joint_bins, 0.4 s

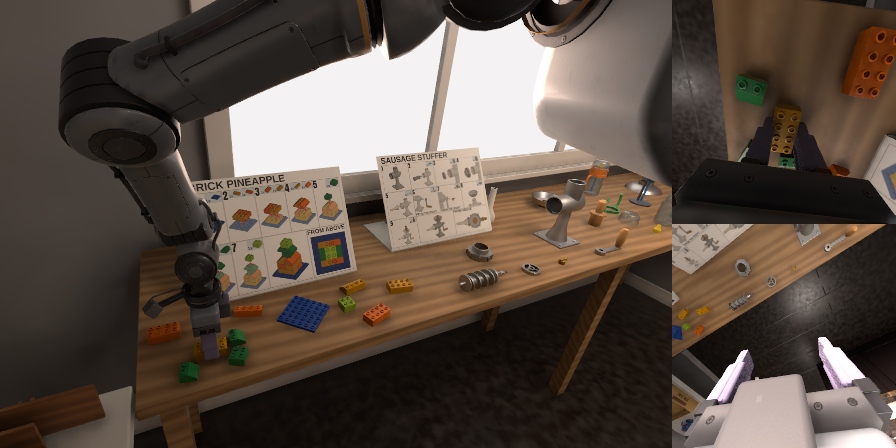R joints -25 134 32 114 -71 35 142, 428 -346 544, 0 0 -100, 0 -100 0, 94. L joints 9 70 -57 75 -40 -9 8, 262 565 19, 0 0 -100, 97 25 0, 31. Torso joints 699. Base. Camera -302 386 595, 88 -10 -46, -9 -99 5

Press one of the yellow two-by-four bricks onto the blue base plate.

128 128 128 128 128 128 128 255 126 136 130 139 126 127 133 0 128 128 128 128
